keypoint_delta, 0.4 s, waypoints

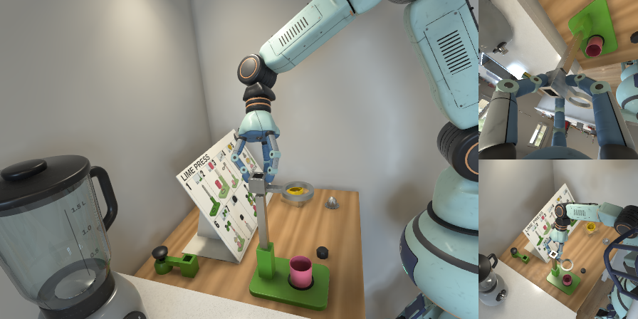R 17 274 554, -8 83 -56, 99 12 4, 33, tips 0 -27 145, 19 11 147, -20 15 147. Base. Camera 1402, -4 38 92, 99 11 0

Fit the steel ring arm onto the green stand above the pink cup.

R501510501516501499486497498t500512495i500500500m510483493 B500500500
